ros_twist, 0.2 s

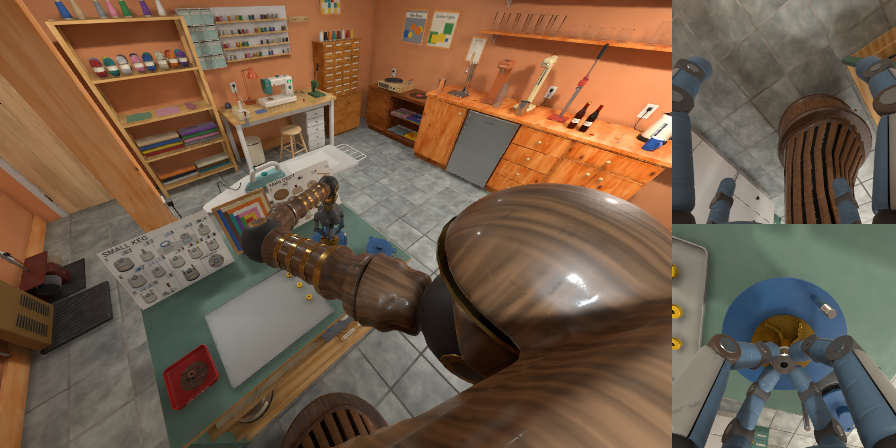R 702 -447 978, 0 1 -100, -41 -91 -1, 21, tips 0 -20 177, 20 0 177, 0 20 177, -20 0 178. L 50 563 866, 0 0 -100, 97 23 0, 195, tips 0 110 179, 110 0 179, 0 -110 179, -110 0 179. Base. Head -36 46. Camera 99 -46 1791, 56 -41 -72, -59 -81 0

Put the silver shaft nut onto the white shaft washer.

right_twist: {linear: {x: -0.002, y: -0.005, z: -0.001}, angular: {x: -0.02, y: -0.03, z: -1.79}}
right_gripper: {position: 0.006}
right_thumb: {thumb_x: 0.000, thumb_y: 0.000, thumb_z: 0.000}
right_index: {index_x: 0.000, index_y: 0.000, index_z: 0.000}
right_middle: {middle_x: 0.000, middle_y: 0.000, middle_z: 0.000}
right_ring: {ring_x: 0.000, ring_y: 0.000, ring_z: 0.000}
left_twist: {linear: {x: 0.000, y: 0.000, z: 0.000}, angular: {x: 0.00, y: 0.00, z: 0.00}}
left_gripper: {position: 0.195}
left_thumb: {thumb_x: 0.000, thumb_y: 0.000, thumb_z: 0.000}
left_index: {index_x: 0.000, index_y: 0.000, index_z: 0.000}
left_middle: {middle_x: 0.000, middle_y: 0.000, middle_z: 0.000}
left_ring: {ring_x: 0.000, ring_y: 0.000, ring_z: 0.000}
cmd_vel: {linear: {x: 0.000, y: 0.000}, angular: {z: 0.00}}
head: {pan: 0.00, tilt: 0.00}
